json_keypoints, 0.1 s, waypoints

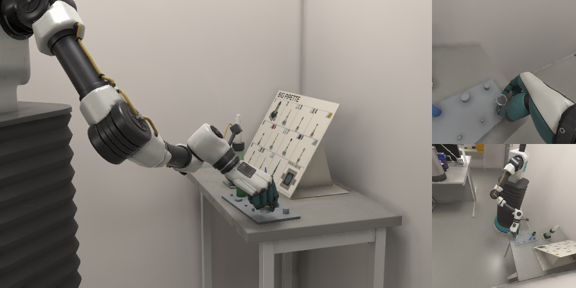R 323 -569 38, 39 -9 -91, -17 -99 3, 12, tips 15 27 124, 15 65 125, 6 44 66, -10 40 58, -21 40 53. Base. Camera -945 -1038 468, 89 42 -20, 43 -90 -1
{"arm": {"points": [276.2, -557.7, 147.8, 326.1, -553.0, 37.6, 320.7, -585.0, 38.6], "thumb": [15.0, 27.1, 123.8], "index": [15.1, 65.2, 125.0], "middle": [6.5, 43.9, 65.9], "ring": [-9.9, 40.5, 58.2], "little": [-21.1, 40.2, 52.9]}, "base": [0.0, 0.0, 0.000]}

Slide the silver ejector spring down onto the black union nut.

{"arm": {"points": [295.9, -543.1, 200.9, 345.9, -545.1, 91.3, 342.6, -564.8, 92.0], "thumb": [15.3, 38.1, 121.2], "index": [16.6, 54.7, 122.1], "middle": [6.5, 44.3, 63.2], "ring": [-9.9, 41.5, 56.8], "little": [-20.9, 41.2, 51.3]}, "base": [0.0, 0.3, 0.001]}
